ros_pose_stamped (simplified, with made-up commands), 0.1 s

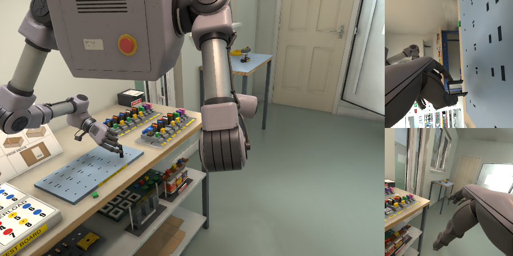R 316 -239 211, 45 38 -81, 89 -17 42, 96, tips 15 -12 123, 26 105 124, 5 106 125, -16 106 122, -40 102 103. L 215 197 71, 37 -70 -61, 82 55 -14, 20, tips 15 -21 124, 22 -68 125, 5 -45 64, -12 -43 56, -28 -40 51. Base. Camera -708 -367 655, 87 23 -44, 25 -97 -3
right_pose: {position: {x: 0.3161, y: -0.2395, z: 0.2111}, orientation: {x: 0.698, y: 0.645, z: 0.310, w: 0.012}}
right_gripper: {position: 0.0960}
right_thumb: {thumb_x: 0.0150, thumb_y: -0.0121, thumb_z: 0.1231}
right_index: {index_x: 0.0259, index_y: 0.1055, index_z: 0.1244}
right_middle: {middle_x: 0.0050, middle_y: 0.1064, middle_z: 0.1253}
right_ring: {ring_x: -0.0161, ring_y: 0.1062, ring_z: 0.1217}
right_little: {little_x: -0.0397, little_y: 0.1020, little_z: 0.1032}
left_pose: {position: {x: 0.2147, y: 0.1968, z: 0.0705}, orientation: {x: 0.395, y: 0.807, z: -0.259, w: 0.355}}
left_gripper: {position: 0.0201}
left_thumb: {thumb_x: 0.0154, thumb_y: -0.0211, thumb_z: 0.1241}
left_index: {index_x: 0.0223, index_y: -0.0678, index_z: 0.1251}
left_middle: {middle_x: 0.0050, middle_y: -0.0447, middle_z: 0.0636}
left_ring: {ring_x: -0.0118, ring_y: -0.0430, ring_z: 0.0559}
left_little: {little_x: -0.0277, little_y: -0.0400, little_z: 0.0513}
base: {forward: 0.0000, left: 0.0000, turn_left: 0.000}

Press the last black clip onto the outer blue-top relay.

right_pose: {position: {x: 0.3161, y: -0.2393, z: 0.2111}, orientation: {x: 0.698, y: 0.645, z: 0.310, w: 0.011}}
right_index: {index_x: 0.0259, index_y: 0.1054, index_z: 0.1244}
right_ring: {ring_x: -0.0161, ring_y: 0.1062, ring_z: 0.1218}
left_pose: {position: {x: 0.2146, y: 0.1973, z: 0.0705}, orientation: {x: 0.395, y: 0.808, z: -0.258, w: 0.354}}
left_gripper: {position: 0.0051}
left_thumb: {thumb_x: 0.0167, thumb_y: -0.0282, thumb_z: 0.1230}
left_index: {index_x: 0.0213, index_y: -0.0606, index_z: 0.1232}
left_middle: {middle_x: 0.0050, middle_y: -0.0447, middle_z: 0.0637}
left_ring: {ring_x: -0.0116, ring_y: -0.0428, ring_z: 0.0556}
left_little: {little_x: -0.0275, little_y: -0.0399, little_z: 0.0507}
